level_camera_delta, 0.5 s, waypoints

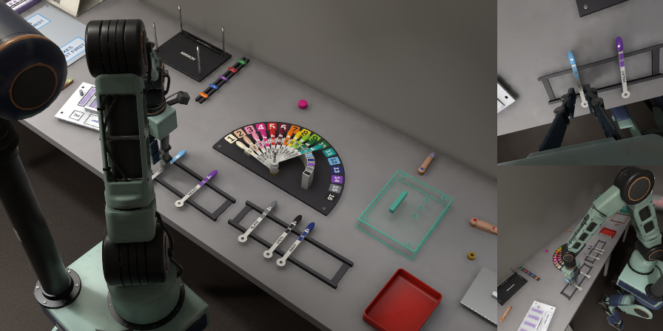R -216 1182 1036, -1 100 0, 77 1 -64, 23. Base. Camera 1238, 0 76 65, 100 0 0

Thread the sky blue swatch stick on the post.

R501525500 B500500500
